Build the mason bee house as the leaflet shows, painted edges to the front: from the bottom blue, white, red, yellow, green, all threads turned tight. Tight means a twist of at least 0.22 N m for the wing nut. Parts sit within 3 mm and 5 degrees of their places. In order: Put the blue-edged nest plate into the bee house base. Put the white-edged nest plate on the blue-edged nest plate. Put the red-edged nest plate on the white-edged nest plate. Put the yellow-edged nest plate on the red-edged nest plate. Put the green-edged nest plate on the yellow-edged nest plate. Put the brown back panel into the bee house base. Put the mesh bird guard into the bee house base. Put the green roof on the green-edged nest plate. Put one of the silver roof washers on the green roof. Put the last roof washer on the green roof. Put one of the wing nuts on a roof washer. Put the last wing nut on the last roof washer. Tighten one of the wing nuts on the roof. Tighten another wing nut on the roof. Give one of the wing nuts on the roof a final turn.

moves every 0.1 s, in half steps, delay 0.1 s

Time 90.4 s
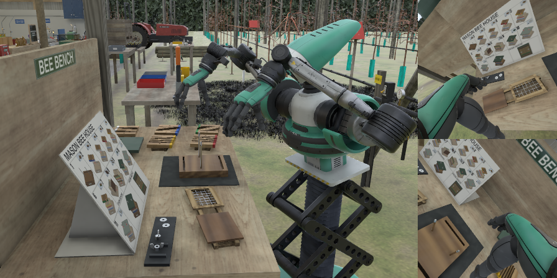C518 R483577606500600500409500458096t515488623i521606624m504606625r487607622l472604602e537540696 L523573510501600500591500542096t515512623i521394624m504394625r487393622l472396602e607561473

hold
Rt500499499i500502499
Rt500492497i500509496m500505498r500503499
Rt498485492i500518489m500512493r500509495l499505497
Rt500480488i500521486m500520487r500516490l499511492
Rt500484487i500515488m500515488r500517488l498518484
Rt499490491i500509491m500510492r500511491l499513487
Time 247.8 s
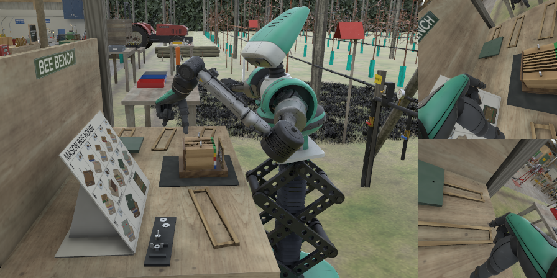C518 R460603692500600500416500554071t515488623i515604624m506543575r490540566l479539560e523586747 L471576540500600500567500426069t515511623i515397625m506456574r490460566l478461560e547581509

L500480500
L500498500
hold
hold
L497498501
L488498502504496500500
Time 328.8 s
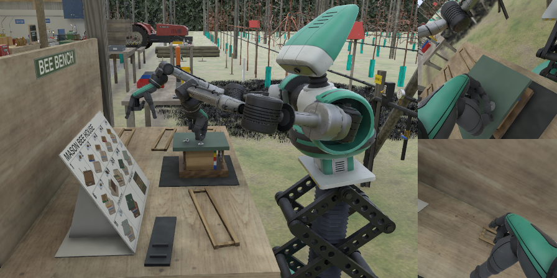C518 R428593624501597475400500497068t515489623i515602625m506543575r490540566l479539560e525580664 L491603574500600497473497404000t517461606i519449608m506456568r490459561l479460555e532557487

L502500501519500495500
L501500503519500495500
L502500501519500497500
L502500501517500496500
L502500501514500497500
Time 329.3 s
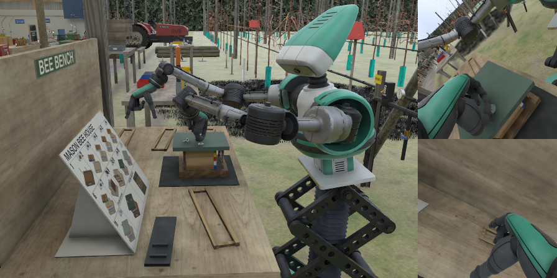C518 R428593624501597475400500497068t515489623i515602625m506543575r490540566l479539560e525580664 L491603575504599515473515405000t517461606i519449608m506456568r490459561l479460555e534564482

L502502501508500497500
L500500500503500499500
hold
hold
L501498503493500501500
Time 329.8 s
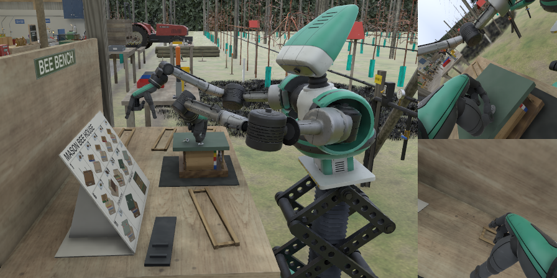C518 R428593624501597475400500497068t515489623i515602625m506543575r490540566l479539560e525580664 L491604575505598520473520406000t517461606i519449608m506456568r490459561l479460555e534565482

L501498503484500502500
L501500503481500505500
L500500504481500505500e494470519
L498500504481500505500
L499498502481500505500
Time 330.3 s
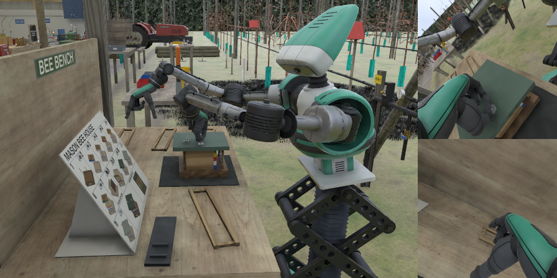C518 R428593624500597475400500497068t515489623i515602625m506543575r490540566l479539560e525580664 L491604575502600503473504404000t517461606i519449608m506456568r490459561l479460555e532559486

L499500502483500504500
L501500503486500503500
L499498502490500502500
L502498501
L501498498500500500500
